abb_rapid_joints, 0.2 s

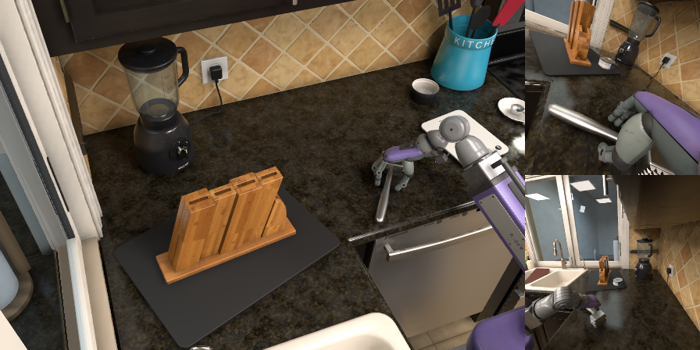R joints -16 117 34 36 -87 -23, 516 271 31, -17 26 -95, 62 78 10, 41, tips 15 19 122, 21 75 123, 4 75 123, -13 76 119, -27 78 107. Torso joints 388. Camera -325 940 1116, 66 -23 -72, -34 -94 0
MoveAbsJ [-15.6,116.8,34.1,35.9,-87.1,-22.7], vmax, fine, tool0;
g_MoveTo 40.9;
Set_thumb [15.4,19.4,121.7];
Set_index [20.8,75.2,122.8];
Set_middle [4.2,75.5,123.1];
Set_ring [-12.7,75.5,119.0];
Set_little [-27.5,77.7,107.2];
Set_torso [388.3];

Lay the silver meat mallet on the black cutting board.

MoveAbsJ [-15.9,115.4,27.1,35.7,-85.7,-23.3], vmax, fine, tool0;
g_MoveTo 33.5;
Set_thumb [15.4,20.4,121.7];
Set_index [21.8,75.2,122.8];
Set_middle [4.1,74.5,123.1];
Set_little [-27.5,77.8,107.2];
